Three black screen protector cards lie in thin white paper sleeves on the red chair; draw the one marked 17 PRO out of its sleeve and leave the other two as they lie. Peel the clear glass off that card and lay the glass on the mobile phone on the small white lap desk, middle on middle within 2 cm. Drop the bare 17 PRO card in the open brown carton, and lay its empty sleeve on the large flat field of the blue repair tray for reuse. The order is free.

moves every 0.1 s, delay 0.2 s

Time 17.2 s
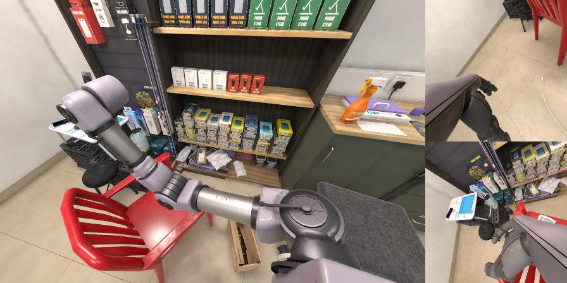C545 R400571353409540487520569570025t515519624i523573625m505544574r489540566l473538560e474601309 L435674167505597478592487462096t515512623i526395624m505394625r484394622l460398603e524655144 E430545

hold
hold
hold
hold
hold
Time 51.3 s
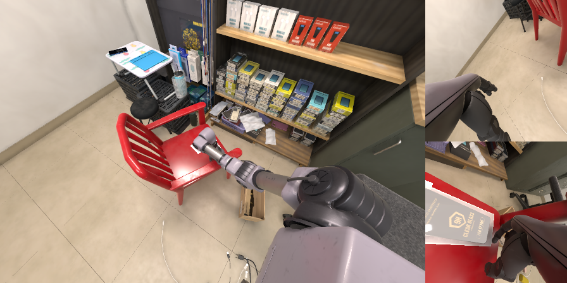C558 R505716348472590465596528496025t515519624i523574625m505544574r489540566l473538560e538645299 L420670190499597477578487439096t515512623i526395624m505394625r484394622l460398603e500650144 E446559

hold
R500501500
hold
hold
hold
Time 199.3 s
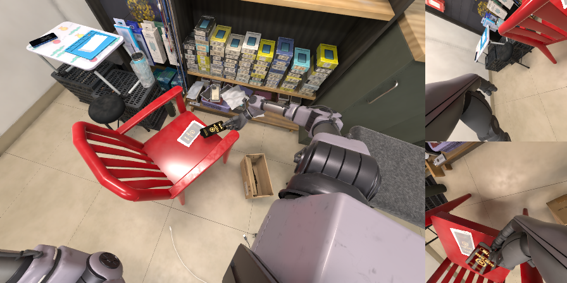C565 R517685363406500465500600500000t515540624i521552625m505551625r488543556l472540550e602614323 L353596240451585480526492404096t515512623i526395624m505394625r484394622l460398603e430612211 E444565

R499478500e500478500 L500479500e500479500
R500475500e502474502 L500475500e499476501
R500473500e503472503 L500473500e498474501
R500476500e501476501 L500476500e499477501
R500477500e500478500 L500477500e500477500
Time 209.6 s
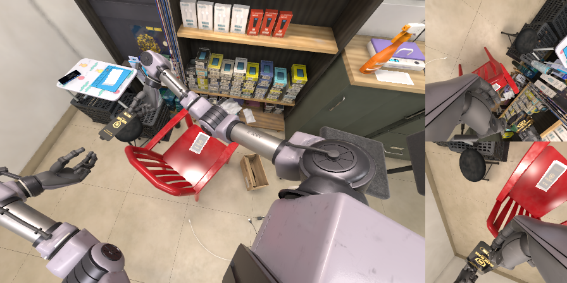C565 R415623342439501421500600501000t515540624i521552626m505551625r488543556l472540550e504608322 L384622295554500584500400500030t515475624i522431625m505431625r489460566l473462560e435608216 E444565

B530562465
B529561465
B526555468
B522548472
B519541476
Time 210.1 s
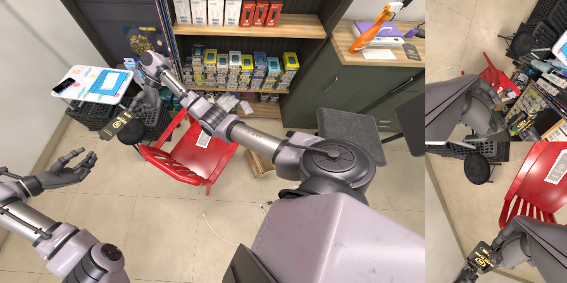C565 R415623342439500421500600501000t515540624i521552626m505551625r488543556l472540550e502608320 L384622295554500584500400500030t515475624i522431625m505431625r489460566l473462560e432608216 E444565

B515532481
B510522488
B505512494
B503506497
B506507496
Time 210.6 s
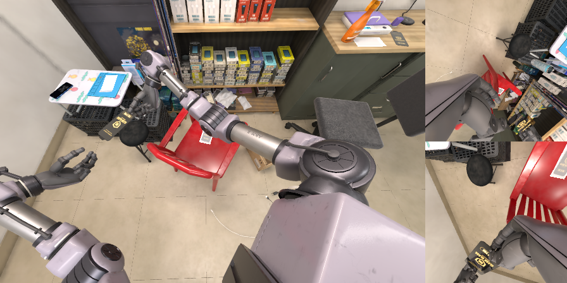C565 R415623342439500421500600501000t515540624i521552626m505551625r488543556l472540550e502608320 L384622295554500584500400500030t515475624i522431625m505431625r489460566l473462560e432608216 E444565

B512513492
B519522487
B525530484
B530536480
L499500499 B535541477
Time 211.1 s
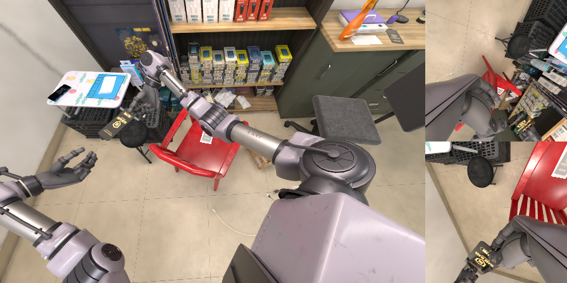C565 R415623342439501421500600501000t515540624i521552626m505551625r488543556l472540550e504608321 L384622295554500584500400500030t515475624i522431625m505431625r489460566l473462560e434608216 E444565

B540546473
B543550471
B546552470
B548554469
B549555468
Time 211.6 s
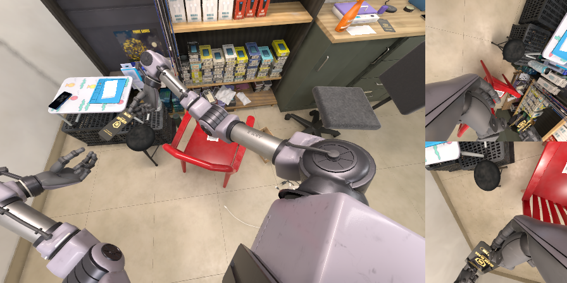C565 R415623342439501421500600501000t515540624i521552626m505551625r488543556l472540550e502608320 L384622295554500584500400500030t515475624i522431625m505431625r489460566l473462560e432608216 E444565

B548555468
B548555468
B546553470
B543549472
B540546474
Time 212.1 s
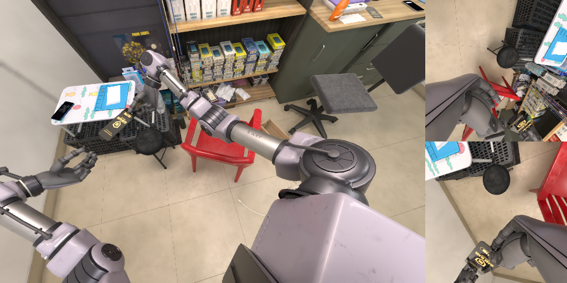C565 R415623342439500421500600501000t515540624i521552626m505551625r488543556l472540550e502608320 L384622295554500584500400500030t515475624i522431625m505431625r489460566l473462560e432608216 E444565

B536541476
B530535480
B525529483
B518522487
B513515491
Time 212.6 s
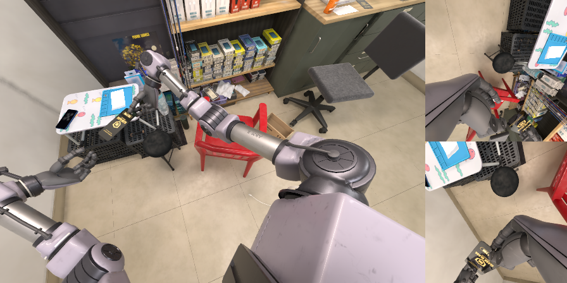C565 R415623342439500421500600501000t515540624i521552626m505551625r488543556l472540550e502608320 L384622295554500584500400500030t515475624i522431625m505431625r489460566l473462560e432608216 E444565

B506507496
B504503498
B506504498
B513509496
B520514493
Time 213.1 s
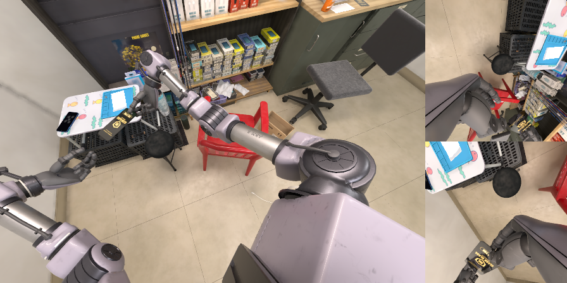C565 R415623342439501421501600501000t515540624i521552626m505551625r488543556l472540550e502608320 L385623295554500584500400500030t515475624i522431625m505431625r489460566l473462560e432608215 E444565

B528519491
B534523489
B540526487
B543529485
B548532483
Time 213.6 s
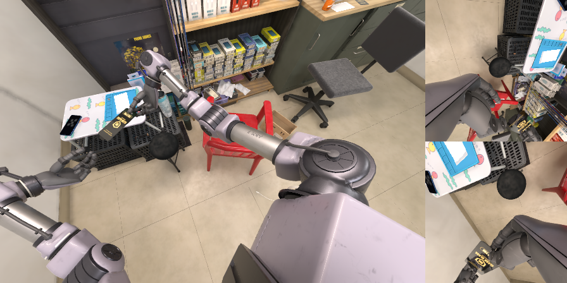C565 R415623342439501421500600501000t515540624i521552626m505551625r488543556l472540550e502608320 L384623295554500584500400500030t515475624i522431625m505431625r489460566l473462560e432609216 E444565

B553535482
B557537481
B560539480
B561540479
B563541479
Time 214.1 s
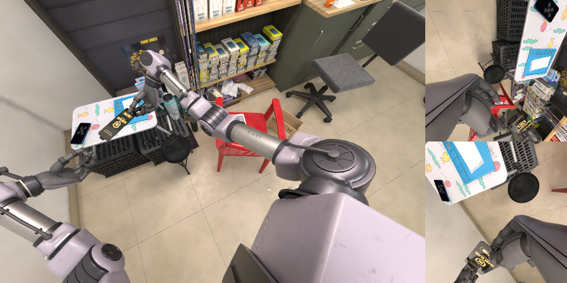C565 R415623342439501421500600501000t515540624i521552626m505551625r488543556l472540550e502608320 L384622295554500584500400500030t515475624i522431625m505431625r489460566l473462560e432609216 E444565

B562541479
B564542478
B563541478
B561540480
Rt500511496m500495497 B559539480
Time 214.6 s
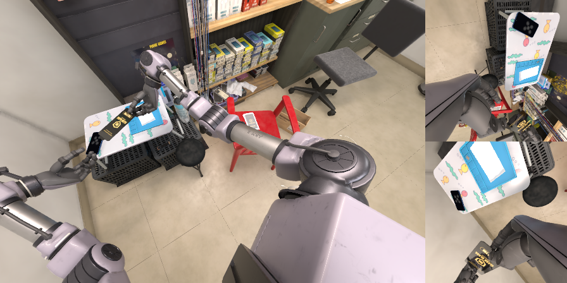C565 R415623342439500421500600501000t515540624i521552626m505551625r488543556l472540550e505608320 L384622295554500584500400500030t515475624i522431625m505431625r489460566l473462560e436609215 E444565

B556537481
B553535482
B549532484
B545529485
B539526486
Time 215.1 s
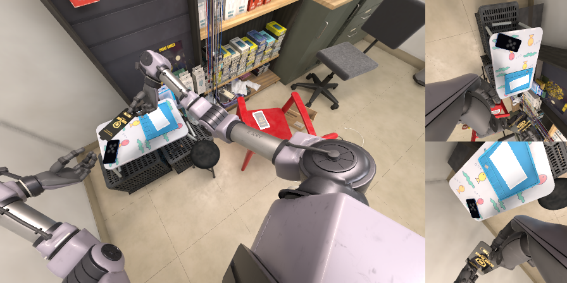C565 R415623342439501421500600501000t515540624i521552626m505551625r488543556l472540550e502608320 L384622295554500584500400500030t515475624i522431625m505431625r489460566l473462560e432608216 E444565

B533522488
B527518491
B521514493
B512510495
B504506498
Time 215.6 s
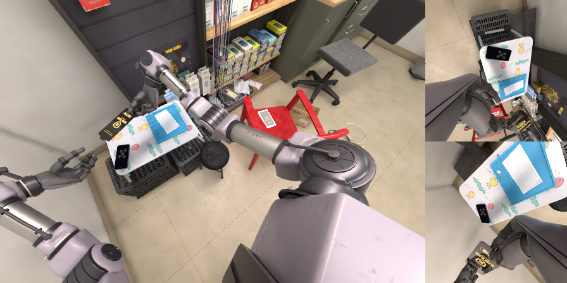C565 R415623342439501421500600501000t515540624i521552626m505551625r488543556l472540550e502608320 L384622295554500584500400500030t515475624i522431625m505431625r489460566l473462560e432608216 E444565

hold
hold
hold
hold
hold
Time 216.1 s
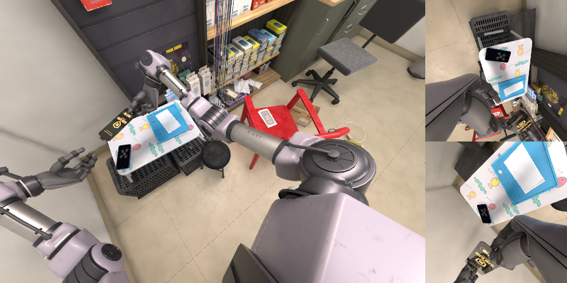C565 R415623342439501421500600501000t515540624i521552626m505551625r488543556l472540550e502608320 L384622295554500584500400500030t515475624i522431625m505431625r489460566l473462560e432609216 E444565

hold
hold
hold
hold
E509498
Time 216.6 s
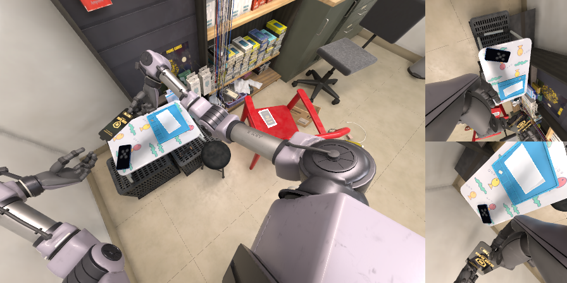C565 R415623342439501421500600501000t515540624i521552626m505551625r488543556l472540550e502608320 L384622295554500584500400500030t515475624i522431625m505431625r489460566l473462560e432608216 E444565

E533492
E566485
E601477
E626471
E639468
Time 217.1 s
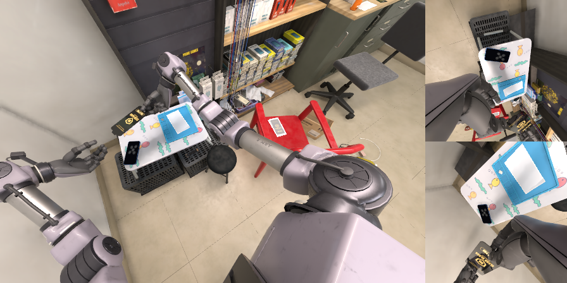C562 R438623356424501435500600501000t515540624i521552626m505551625r488543556l472540550e519608317 L399623317570500571500400500030t515475624i522431625m505431625r489460566l473462560e429609229 E456563

E635469
E617474
E583481
hold
hold
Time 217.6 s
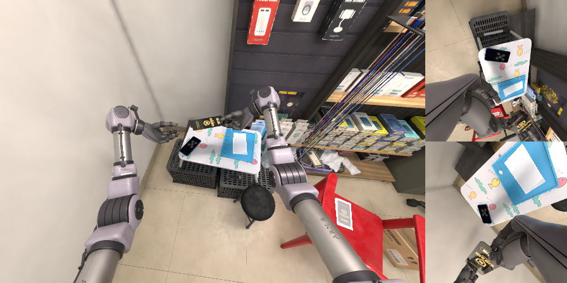C554 R524626367400501494501600500000t515540624i521552626m505551625r488543556l472540550e565611287 L469625359599500514500400500030t515475624i522431625m505431625r489460566l473462560e440611272 E493554

hold
Rt502511496
hold
hold
hold
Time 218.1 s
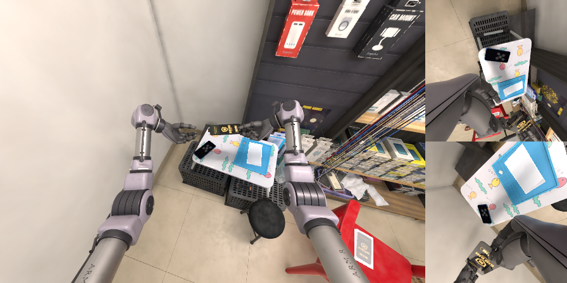C553 R533626365400501501501600500000t515540624i521552626m505551625r488543556l472540550e568611282 L478626361600500507500400500030t515475624i522431625m505431625r489460566l473462560e443612276 E497553

R500501500 L500501500
R500504500e500504500 L500504500e500504500
R500510500e500510500 L500510500e500510500
R500516500e500516500 L500516500e500516500
R500520500e500520500 L500520500e500520500
R500524500e500523500 L500524500e500523500
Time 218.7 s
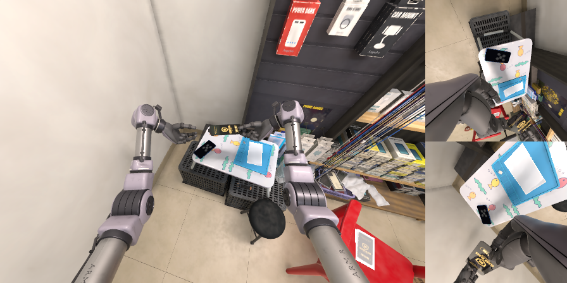C553 R533626365400501501501600500000t515540624i521552626m505551625r488543556l472540550e568610282 L478626361600500507500400500030t515475624i522431625m505431625r489460566l473462560e443611276 E497553

R500528500e500524499 L500528500e500525499
R500526500e500523499 L500526500e500523499
R500523500e500522500 L500523500e500522500
R500523500e500523500 L500523500e500523500
R500522500e500523500 L500522500e500523500
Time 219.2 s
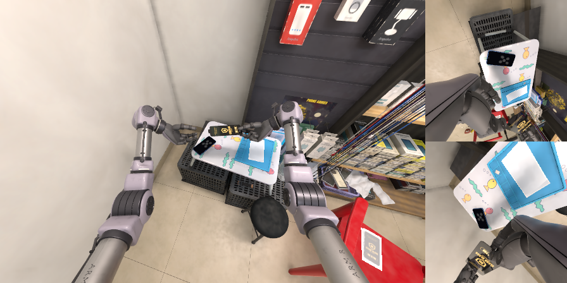C553 R533628365400501501501600500000t515540624i521552626m505551625r488543556l472540550e568611282 L478627361600500507500400500030t515475624i522431625m505431625r489460566l473462560e443612276 E497553

R500522500e500523500 L500522500e500522500
R500523500e500523500 L500522500e500522500
R500522500e500522500 L500521500e500522500
R500522500e500522500 L500522500e500522500
R500520500e500522500 L500521500e500522500
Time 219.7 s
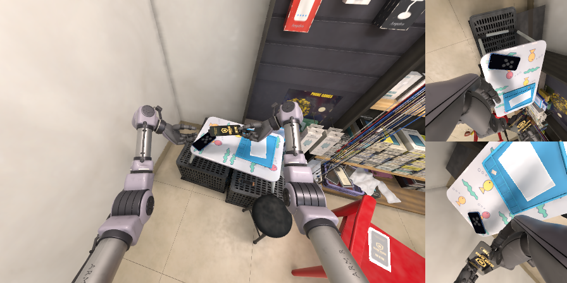C553 R533628365400501501501600500000t515540624i521552626m505551625r488543556l472540550e568611282 L478627361600500507500400500030t515475624i522431625m505431625r489460566l473462560e443612275 E497553

R500521500e500522500 L500521500e500522500
R500523500e500523500 L500523500e500522500
R500523500e500522500 L500523500e500522500
R500522500e500522500 L500522500e500522500
R500520500e500521500 L500520500e500522500
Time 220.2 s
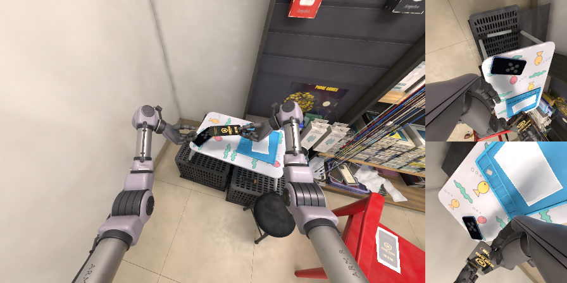C553 R533628365400501501501600500000t515540624i521552626m505551625r488543556l472540550e568611282 L478628361600500507500400500030t515475624i522431625m505431625r489460566l473462560e443612275 E497553

R500521500e500522500 L500521500e500522500
R500521500e500522500 L500522500e500522500
R500521500e500522500 L500522500e500522500
R500518500e500521501 L500518500e500521501
R500513500e500518501 L500512500e500517501
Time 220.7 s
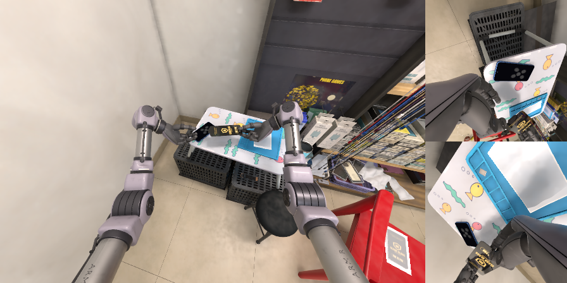C553 R533627365400501501501600500000t515540624i521552626m505551625r488543556l472540550e568610282 L478627361600500507500400500030t515475624i522431625m505431625r489460566l473462560e443611275 E497553

R500507500e500510500 L500506500e500510501
hold
hold
hold
R500501500
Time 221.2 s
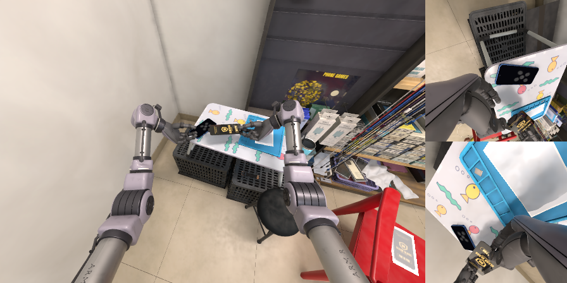C553 R533626365400501501501600500000t515540624i521552626m505551625r488543556l472540550e568611282 L478626361600500507500400500030t515475624i522431625m505431625r489460566l473462560e443612276 E497553

L500501500
L505501501t500498500i500502500m500502500
Rt500511496m500496498 L514501501t500494499r500500499l500500499
L522502502500499500500t500499500i500501500m500500501r500500499l500501500
L525502502t500498500i500503500m500503500r500501500
L524502501500499500500i500501500m500501500r500500501
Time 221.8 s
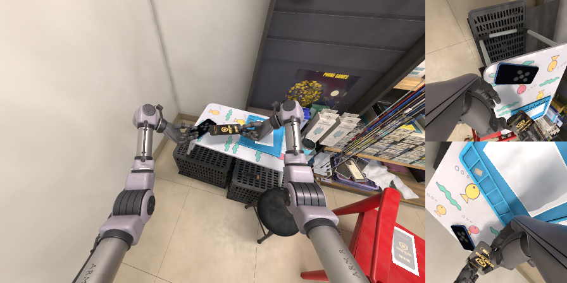C553 R533626365400501501501600500000t515541624i521552626m505551625r488543556l472540550e569611282 L481626361600500507500400500025t515472624i522432625m505432625r489460566l473462559e446612276 E497553

L519501501500499500500t501489497i500505499m500506498r500500499l500499498
L514501501t500499500i500502500m500502500r500499500l500499500
L511500501i500499500m500500501
L509500501t500496499i500502499m500502499r500500499l500500499
L508500501t500502501i500500501m500501500r500501500l500501500
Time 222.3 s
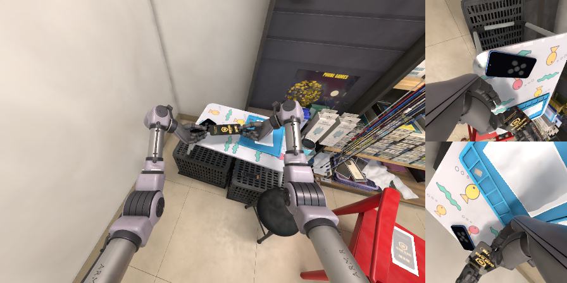C553 R533626365400501501501600500000t515541624i521552626m505551625r488543556l472540550e568611282 L491627362600500508500400500017t516468623i522436625m505436625r489460566l473462559e452612275 E497553

L507500501t500499501i500502501m500503501
Lt500503501i500500501m500499501r500500501l500500501
L501500500t501488497i500506498m500506498r500499499l500499499
R500500500 Lt500499500i500502500m500501500r500499500l500499500
Lt500496499i500503499m500503499
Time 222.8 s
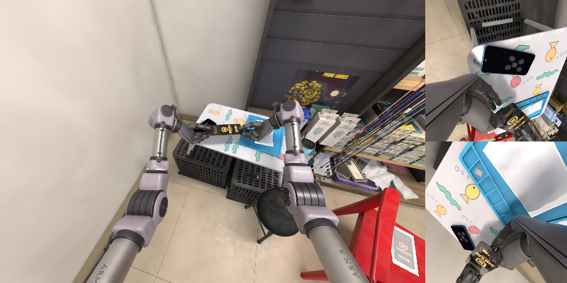C553 R533626365400501501501600500000t515541624i521552626m505551625r488543556l472540550e568611282 L494627362600500508500400500016t515468624i522437626m505437625r489460566l473463559e453612275 E497553

Lt499503502i500500501m500500501r500500501l500500501
Lt499499501i500504500m500504500
Lt500498501
Lt500495500i500505500m500504500
Lt500495500i500504500m500504500
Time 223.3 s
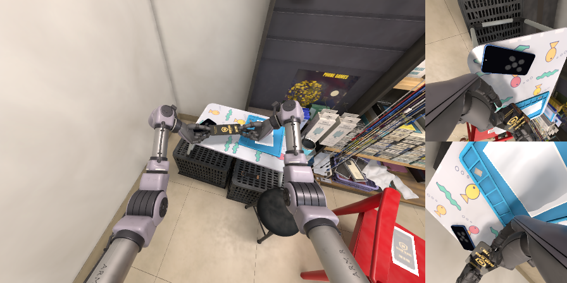C553 R533626365400501501501600500000t515541624i521552626m505551625r488543556l472540550e568611282 L494627362600500508500400500006t515464624i521442625m505443625r489460566l473462560e453612275 E497553

Lt500495500i500505500m500504500
Li500505500m500504500
Lt501491496i500504498m500503498r500500499l500500499
Rt502511496 Lt502481492i499508496m500506496r500500497l500500497
Lt503474488i499511494m500509494
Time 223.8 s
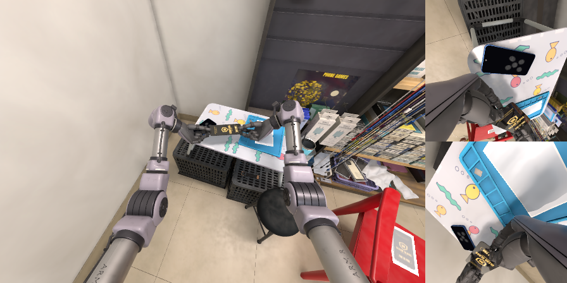C553 R534626365400501501501600500000t515541624i521552626m505551625r488543556l472540550e568611282 L494627362600500508500400500000t515460625i521447626m505447625r489460566l473462560e453612275 E497553

Lt503477489r500500497l500500498
L499500500i499513495m500510495r500500497l500500498
L498500500l500500498
L497500500r500500497l500500498
L496500500
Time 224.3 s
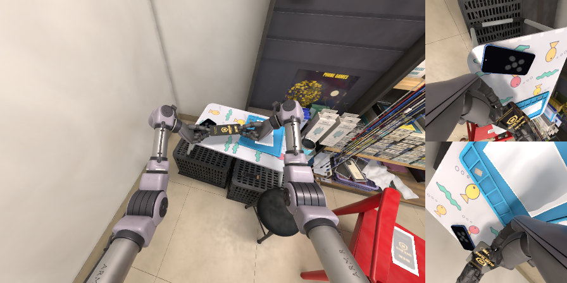C553 R533626365400501501501600500000t515540624i521552626m505551625r488543556l472540550e568611282 L494627362600500508500400500000t515457624i521446625m505447624r489460561l473462555e453612275 E497553

L496501500i499513494r500499497l500499498
L496501500
L495501500
L495500500r500499498l500499498
L495500500
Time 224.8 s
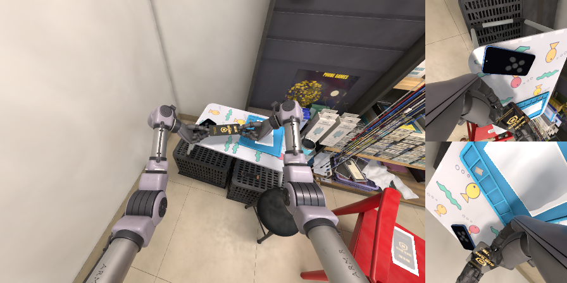C553 R533626365400500501500600500000t515540624i521553626m505552625r488543556l472540550e568611282 L493627362600500508500400500000t515457624i521447625m505448624r488459557l473461553e453612275 E497553

hold
hold
hold
hold
hold
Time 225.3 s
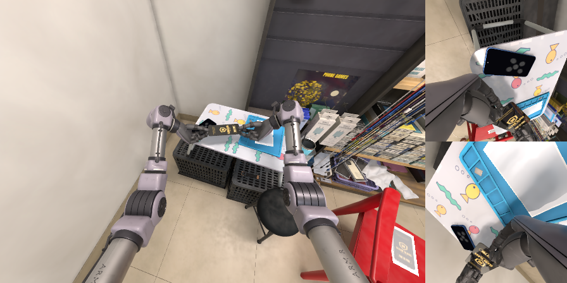C553 R533626365400501501501600500000t515541624i521553626m505552625r488543556l472540550e568611282 L492627362600500508500400500000t515457624i521447625m505448624r488458556l472460551e452612275 E497553

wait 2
Rt500506498i500497499m500498499
Rt500499500i500499500m500499500
Ri500501500m500501500
hold
Rt500500499i500501500m500501500
Rt500499500i500502500m500502500
Rt500495500i500505500m500505500
Rt500492501i501509500m500509500r500498505l500499504
Rt500494500i501507500r500499505
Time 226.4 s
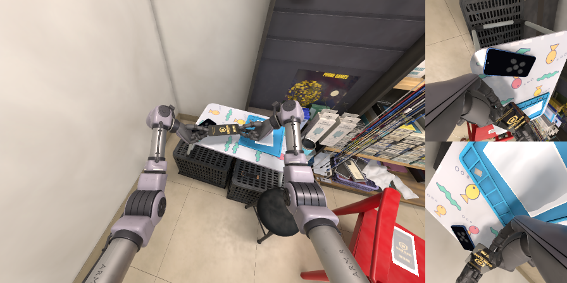C553 R534626365400501501501600500003t515537624i521556626m505555625r488543556l472540550e568611282 L492627362600500508500400500000t515457624i521447625m505448624r488458556l472460551e452612275 E497553

Rt500497500r500500506l500499504
Rr500499505l500499505
Rr500499505
Rr500499503l500499503
Rl500499502
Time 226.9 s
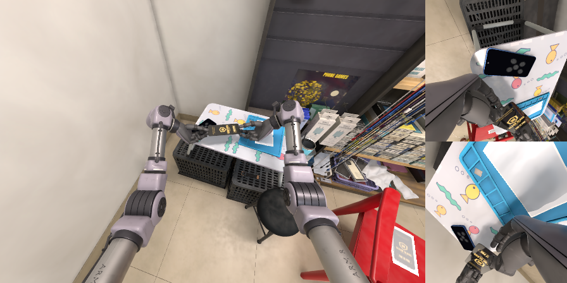C553 R533626365400501501501600500016t515531624i522563626m505562625r489541564l473538557e568611282 L492627362600500508500400500000t515457624i521447625m505448624r488458556l472460551e452612275 E497553

hold
hold
R511498501t500498500i500502500m500503500
R520495502501499500500m500502500
R521489502504496497500t500496500i500504500m500504500
R513484502507493494500t500498500i500501500m500501500 L501500500
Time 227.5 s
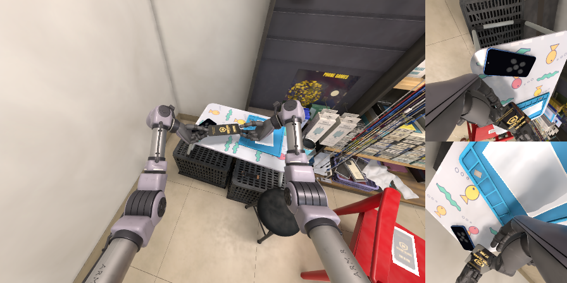C553 R538625365400501500501600501020t515530624i522565626m505565625r489540566l473537560e571609282 L492627362600500508500400500000t515457624i521447625m505448624r488458556l472460551e452612275 E497553

R505480503510490492500t500496500i500504500m500504500
R500479502511488491500t500499500i500501500m500501500
R499478502512488491500t500496500i500504500m500504500
R500477502512488491500t500498500i500501500m500501500
R500478501511488491500t500495500i500504500m500504500 L501500500
